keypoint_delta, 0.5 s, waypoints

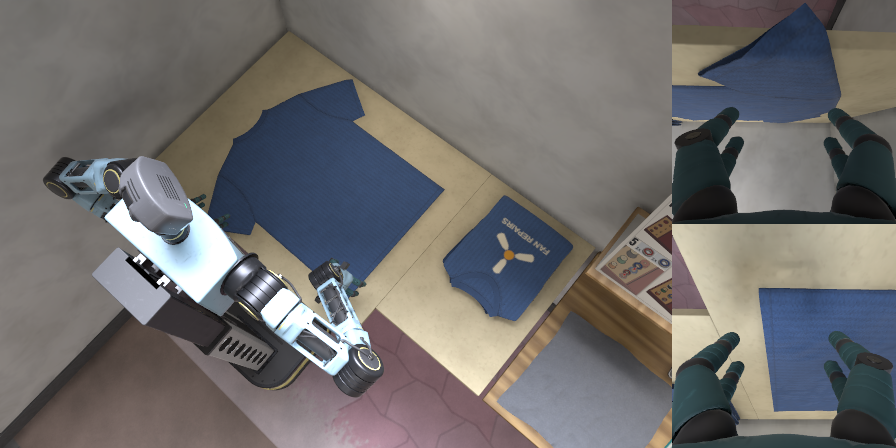R -121 1618 393, 19 96 22, -76 0 65, 93, tips 19 -54 131, 19 55 132, -19 55 132, -19 -55 132. L -557 1615 626, 53 57 62, -76 0 65, 93, tips 19 54 131, 19 -55 132, -19 -55 132, -19 55 132. Base. Camera 1700, -9 94 33, 100 9 0

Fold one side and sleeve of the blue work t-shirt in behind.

R484527482504488535535489509t500511500i500492500m500492500r500510500 L497518502513500488487500511t500491500i500510500m500510500r500490500 B500500500
